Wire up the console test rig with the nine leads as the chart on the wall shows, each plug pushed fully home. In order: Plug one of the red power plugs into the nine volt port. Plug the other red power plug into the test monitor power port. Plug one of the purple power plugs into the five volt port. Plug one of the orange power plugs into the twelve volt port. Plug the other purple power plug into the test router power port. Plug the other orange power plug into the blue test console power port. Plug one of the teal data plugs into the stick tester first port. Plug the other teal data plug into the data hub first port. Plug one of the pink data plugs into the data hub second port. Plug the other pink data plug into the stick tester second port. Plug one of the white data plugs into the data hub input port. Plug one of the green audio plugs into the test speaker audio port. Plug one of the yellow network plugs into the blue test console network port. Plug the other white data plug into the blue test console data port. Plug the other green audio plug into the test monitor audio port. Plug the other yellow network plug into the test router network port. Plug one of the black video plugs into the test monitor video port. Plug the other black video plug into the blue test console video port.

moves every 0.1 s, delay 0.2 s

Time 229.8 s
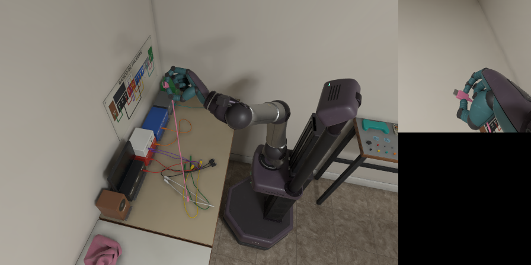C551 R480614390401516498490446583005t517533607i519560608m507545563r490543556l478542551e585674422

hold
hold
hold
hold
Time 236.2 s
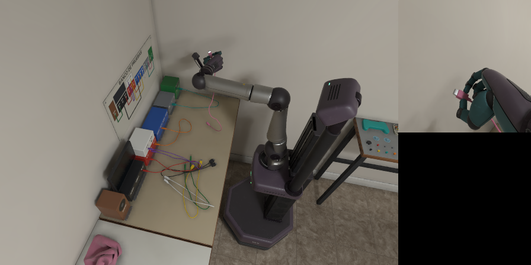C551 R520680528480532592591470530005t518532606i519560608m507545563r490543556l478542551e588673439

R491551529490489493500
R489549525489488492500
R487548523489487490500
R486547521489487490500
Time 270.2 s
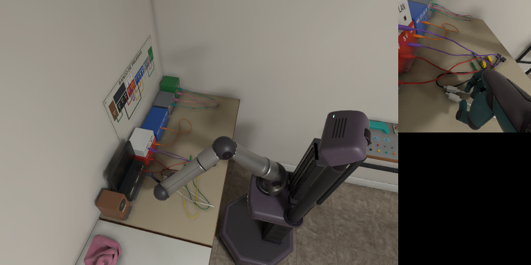C551 R463797406470593523562500579009t517530606i518564608m506543574r490540566l478539559e532700395

R487509501
hold
R498502500
hold
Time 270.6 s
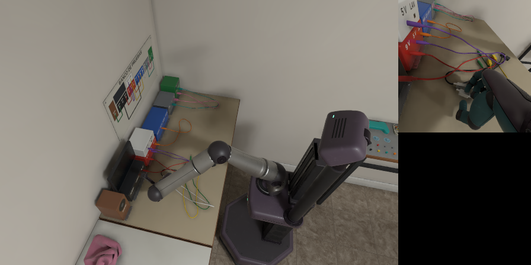C551 R457800406472593525562498578009t517530606i518564608m506543574r490540566l478539559e527706394

hold
hold
R501499501
hold
R501499502
R501499503
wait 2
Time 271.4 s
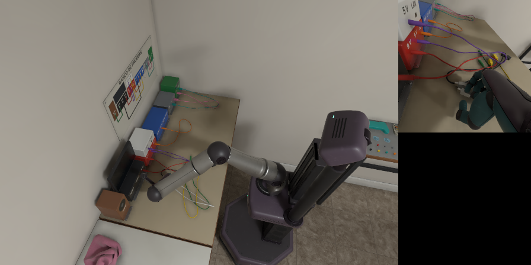C551 R456800406472593525562498578009t517530606i518564608m506543574r490540566l478539559e527707394

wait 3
R502500501
hold
R501501501
R500501500
R499502499
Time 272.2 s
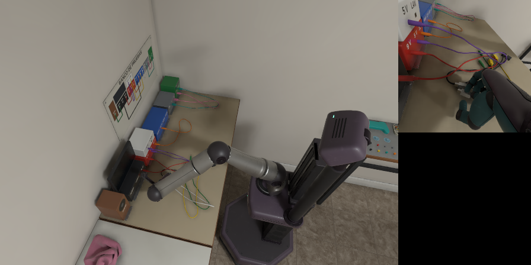C551 R456800407472593525562498578009t517530606i518564608m506543574r490540566l478539559e527707394

R499502498
R499501497
R499501497i500501500
R498501497
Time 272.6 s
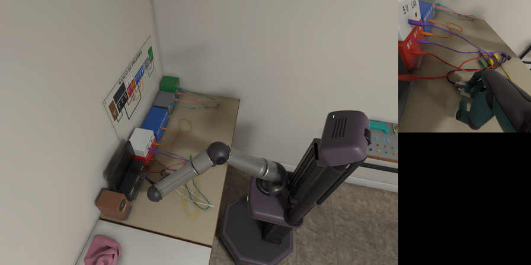C551 R456800407472593525562498578009t517530606i518564608m506543574r490540566l478539559e526707394

R498501497
R498500497
R499500497
R499501497i500499500
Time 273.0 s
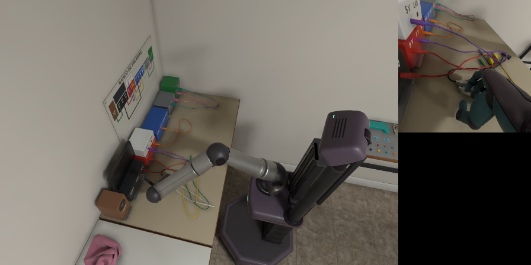C551 R455800405472593525562498578009t517530606i518565607m506543574r490540566l478539559e526708393

R499501498
R499500498i499500501
R498500498
R498500497
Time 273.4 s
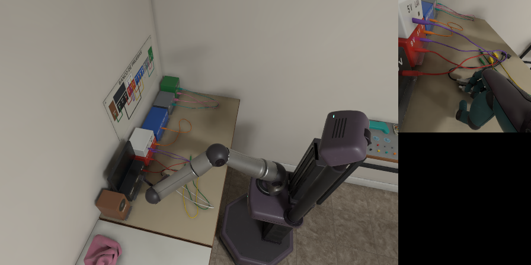C551 R454800404472593525562498578009t517530606i518564607m506543574r490540566l478539559e525709392

R497500496
R496500494
R495500493
R495500492
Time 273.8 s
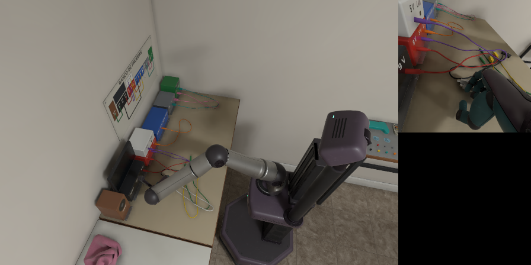C551 R453800403472593525562498578009t517530606i517564608m506543574r490540566l478539559e525710392

R494500493
R495500493
R494500493
R494500492
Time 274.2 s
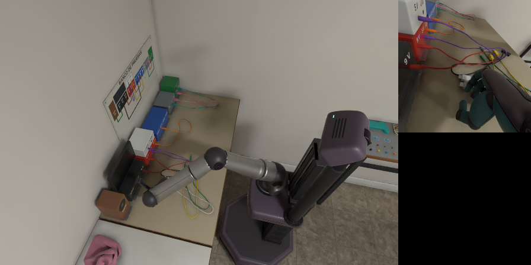C551 R451801400472593525562498578009t517530606i517564608m506543574r490540566l478539559e524712390

R495500494
hold
hold
hold
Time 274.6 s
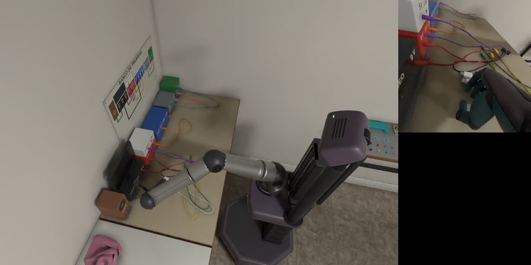C551 R449801398472593525562498578009t517530606i517564608m506543574r490540566l478539559e522714388

R502494499t500498500i500502500
R505489498t500497500i500503499
R514486500499500501500t500497500
R522488503
R526491506
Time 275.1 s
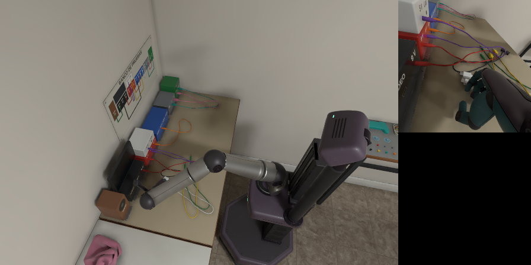C551 R450799397472593525562498578013t517528606i517567608m506543574r490540566l478539559e523714388

R525495507499500501500
R518497505
hold
hold
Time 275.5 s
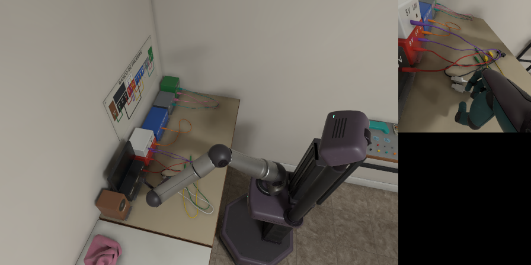C551 R457797399471593524562500578014t517526606i517567607m506544574r490540566l478539559e527706390

hold
hold
R495504508501497499500
R490510515501494499500
R489514517501493499500
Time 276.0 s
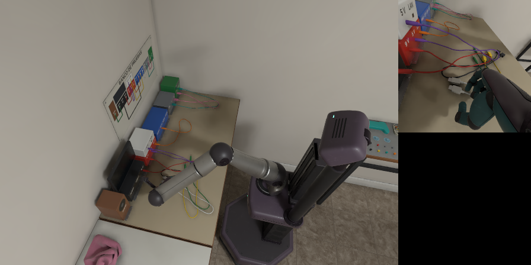C551 R458797399470593523562500578014t517526606i517567607m506544574r490540566l478539559e529704390

R492515514501494499500
R496510508
hold
hold
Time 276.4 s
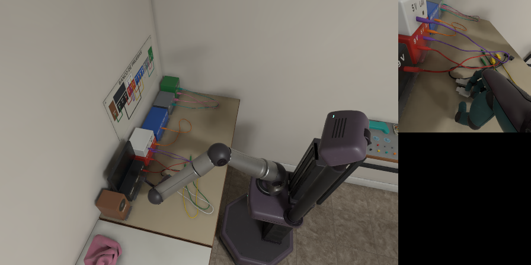C551 R455800403470593522557498582014t517526606i517567607m506544574r490540566l478539559e527707391

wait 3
R502500500500500501500
R502501500
hold
R500501499
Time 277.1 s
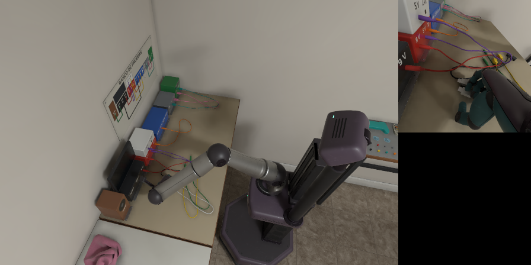C551 R455802404470593523556498583014t517526606i517567607m506544574r490540566l478539559e526707391

R498501496
R496501493i500500501
R495501491i499500501
R494500491
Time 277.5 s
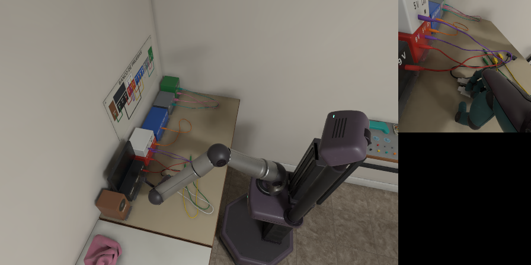C551 R454802404470593523556498583014t517526606i518567607m506544574r490540566l478539559e526708391

R494500491
R494501490
R494501490i500500501
R495499493
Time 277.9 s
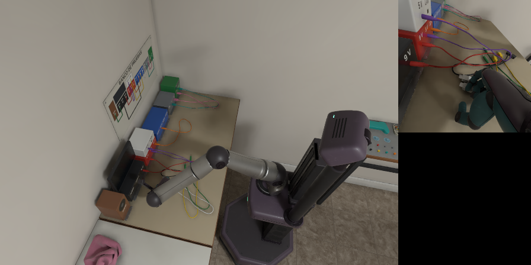C551 R453802401470593523556498583014t517526606i517568607m506544574r490540566l478539559e525709389

R497498496
hold
hold
hold
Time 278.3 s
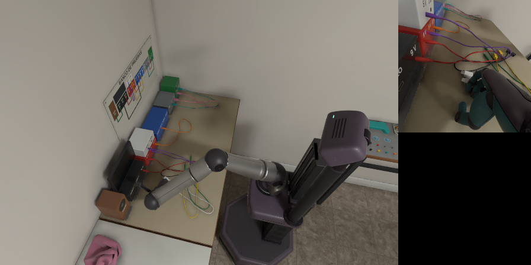C551 R451802398470593523556498583014t517526606i517568608m506544574r490540566l478539559e524711388

R506491501499500501500
R512484501i500500499
R521481502498500501500
R526484502
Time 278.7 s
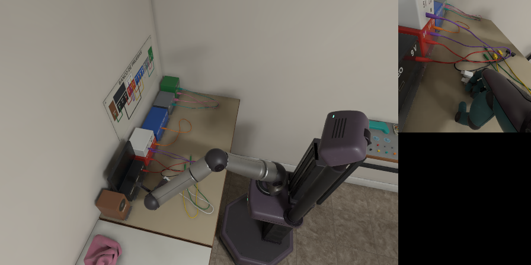C551 R451802398469593522556499583014t517526606i517568608m506544574r490540566l478539559e524711388

R521490502
R513495501499500500500
hold
hold
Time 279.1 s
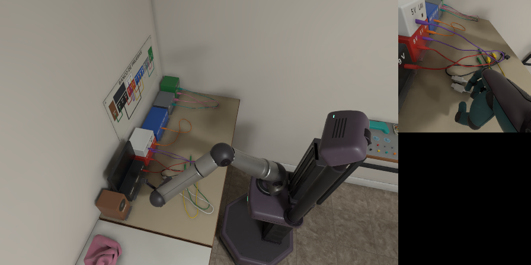C551 R458797398469593521556500583014t517526606i517568607m506544574r490540566l478539559e530703389

hold
R499503512501500500500
R498509523501499499500
R498514526
R498517519501499499500
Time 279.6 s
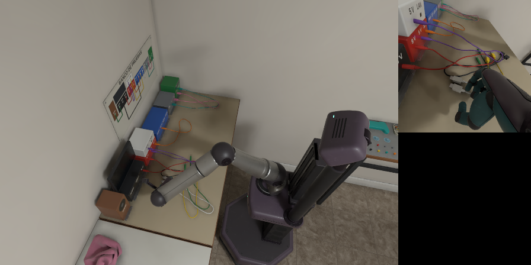C551 R458797399469593521556500583014t517526606i517568607m506544574r490540566l478539559e530702390

R499513509501498500500
R498507501501496500500
R497502497500494500500
R497500495500493500500
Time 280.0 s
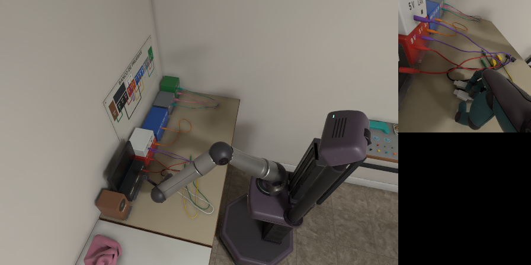C551 R457801405470593521555499583014t517526606i517568607m506544574r490540566l478539559e528705391

R497500494500493500500e500500502
R497500494500493501500
R497501494500493501500
R496501495500493500500
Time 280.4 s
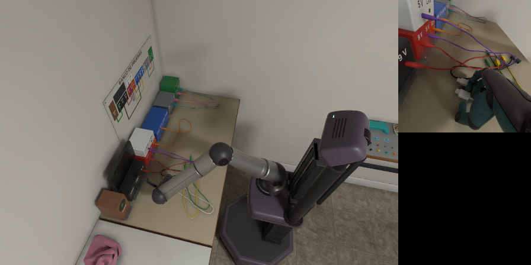C551 R456803404468593520549498587014t517526606i517568607m506544574r490540566l478539559e529705391

R497502495500494500500
R498503497
hold
R501501500
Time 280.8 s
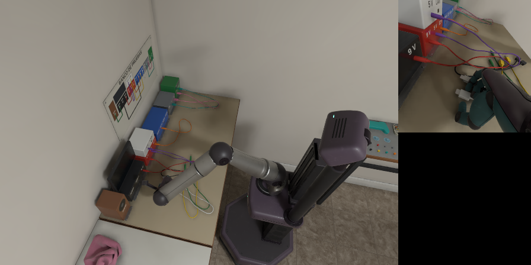C551 R454803402467593517542498591014t517526606i517568607m506544574r490540566l478539559e529704391

hold
hold
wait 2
Rt500505500i500496501
hold
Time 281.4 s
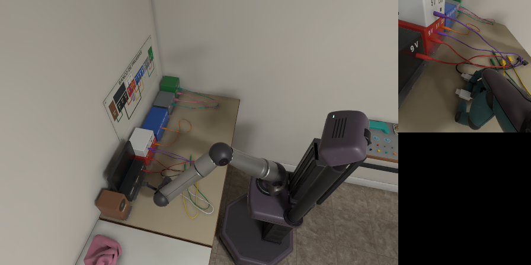C551 R454804401466593517541498591014t517526606i517568607m506544574r490540566l478539559e529705391

Ri501495500
Ri501494500
Rt500501500i501494500
Rt500501500i500495500
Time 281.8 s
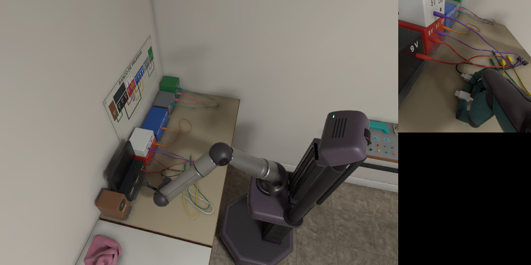C551 R454804401466593517541498591007t518531606i518563608m506543574r490540566l478539559e529705391

Rt500500499i500498498
R501500501t501503498i501496497m500500497r500500498l501500498
Rt501506497i502494496r500500497
R501501501i501494497m500500497r500500497l501501497
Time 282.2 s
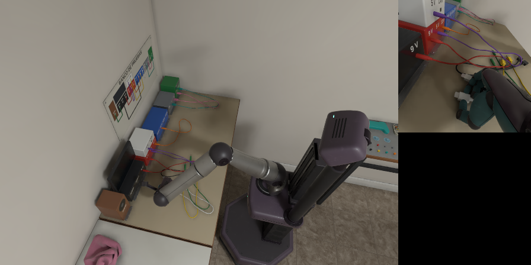C551 R454804401466593517541498591006t517531606i518560608m506543574r490540566l478539559e529705391

Rt500507497i501492496m500500497r500500497
R501501500t500507497m500500497r500500497l501500498
Rm500500497r500500497l500500498
Ri501491496m500500497r500500497l500500498
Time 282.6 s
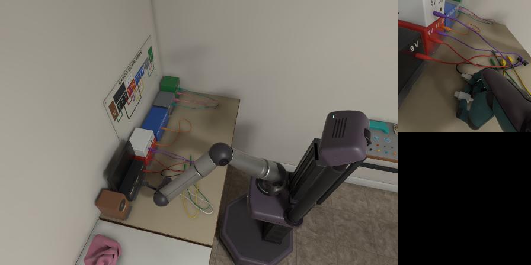C551 R454804402466593517541498591005t518532606i518560608m506544570r490540563l479540556e528705391

hold
Rm500500497r500501497l500501498
hold
hold
R502492500499496500500m500501498r500501499l500501498
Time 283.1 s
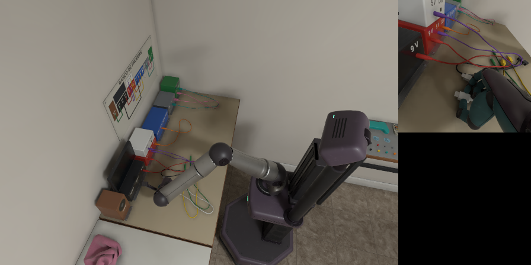C551 R454804402466593517541498591005t518532606i518560608m506544566r490540559l478541553e528705391

R502483499499492500500
R504466496498486501500
R505452493498483501500r500501499
R507442490498486501500
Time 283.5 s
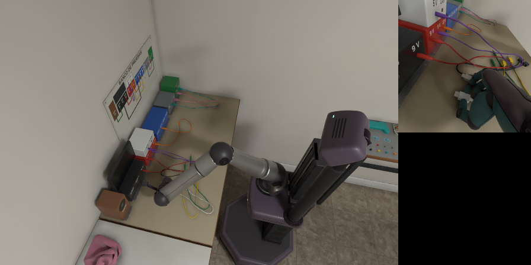C551 R454803401466593515538499593005t518532606i518560608m506545563r490541557l478542551e530703391

R508437487e532470505
R509435485500497500500e529475503
R510433483
R511432483
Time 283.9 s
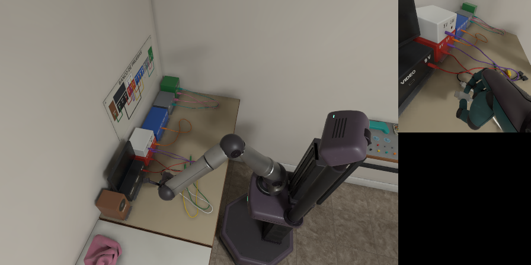C551 R456786398463593508523501597005t518532606i518560608m506545563r490542556l478542550e540692393

R511431482
R512432482
R511431482
R511431483
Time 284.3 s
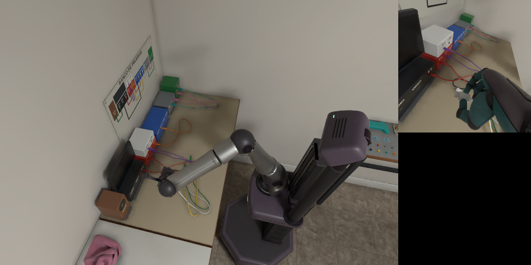C551 R459765392463593508522500597005t518532606i518560608m506545563r490542556l478542550e549685393

R510430483500500501500e515492498
R510429484502500507500
R510427485503500513500
R510425486505500519500
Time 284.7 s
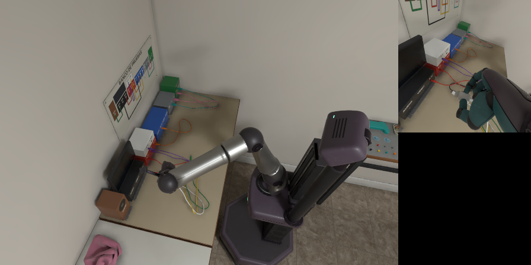C551 R462743387463593508523500597005t518532606i518560608m506545563r490542556l478542550e556681392

R509423487505500522500
R508423488505500522500
R508422489505500522500
R507420491505500523500
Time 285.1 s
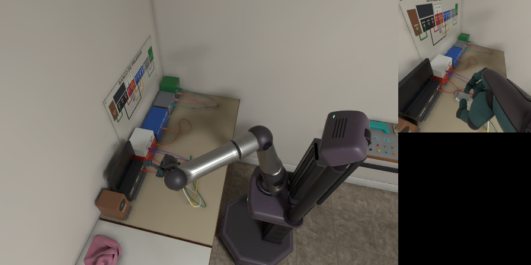C551 R464719382448585512522500597005t518532606i518560608m506545563r490542556l478542550e564677390

R507419492506500523500
R506417494506500524500
R505417495506500524500
R504417496505500524500
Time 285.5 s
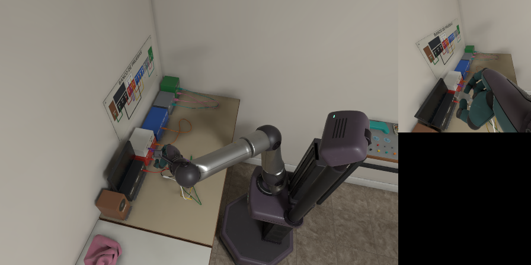C551 R465696379431571515522500598005t518532606i518560608m506545563r490542556l478542550e571675389

R504418497505500524500
R503419498505495523500
R503421499504489523500
R502423500504484522500
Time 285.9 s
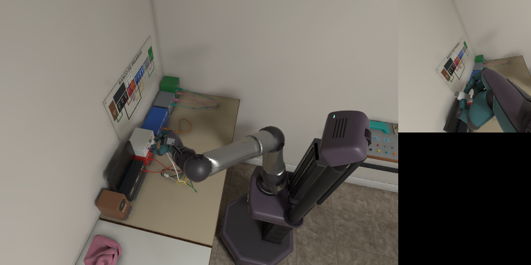C551 R465665377414547519522501598005t518532606i518560608m506545563r490542556l478542550e572675387

R503426501503482522500
R502431501502482521500
R501436501501483520500
R501441502500486517500
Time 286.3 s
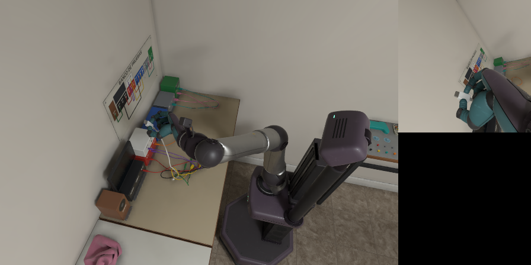C551 R465640376403524508508501600005t518532606i518560608m506545563r490542556l478542550e576674388

R502447502499488514500e496501505
R502463502499492509500
hold
R502492501500499503500
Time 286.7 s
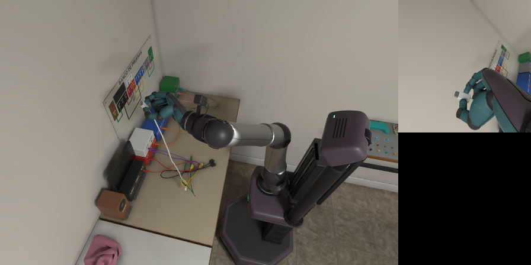C551 R465619375401505491491500600005t518532606i518560608m506545563r490542556l478542550e578673390

hold
hold
hold
hold
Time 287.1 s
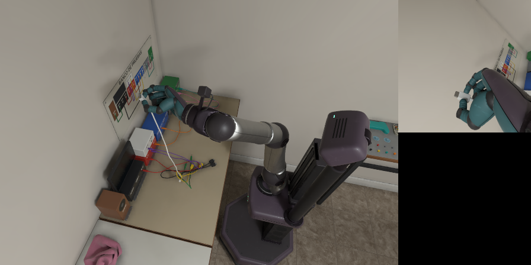C551 R465614375401500488488500599005t518532606i518560608m506545563r490542556l478542550e577673390

Rt499507497i502491495r499501500
hold
hold
hold
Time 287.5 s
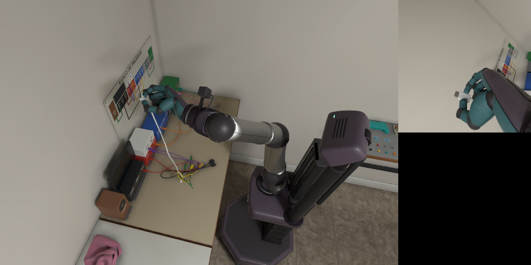C551 R465614375401500488488500599005t518532606i518560608m506545563r490542556l478542550e577673391

hold
hold
hold
hold
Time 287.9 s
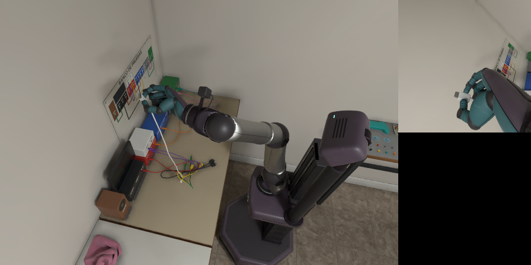C551 R465614375401500488488500599005t517532606i518560608m506545563r490543556l478542550e577673391

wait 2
R501495501e500496501
R501489501e500489501
R502480502e500481501
R502473502e499476499
R502466501e495474497
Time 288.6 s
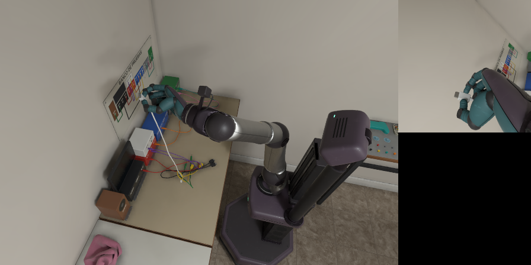C551 R465613375401500488488500599005t517532606i518560608m506545563r490543556l478542550e577672391

R502465501e494473497
R501467501e496473498
R502470501e499472499
R502471501e500472500
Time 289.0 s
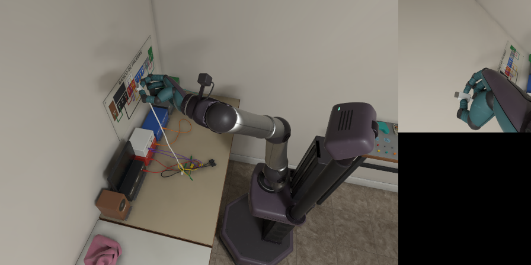C551 R465603375401500488488500599005t517532606i518560608m506545563r490543556l478542550e576664390

R502471501e501472500
R502471501e500472500
R502471501e500472500
R502472501e501472500
